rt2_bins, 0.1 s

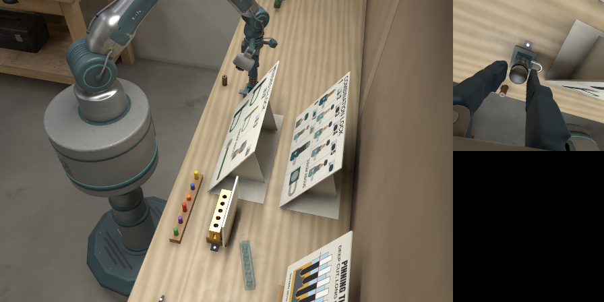R 597 -100 127, 0 0 -100, -75 -66 0, 38. Base. Camera -266 -1049 1200, 39 51 -77, 78 -62 -1

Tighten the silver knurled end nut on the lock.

0 128 128 128 129 129 134 146 128 128 128
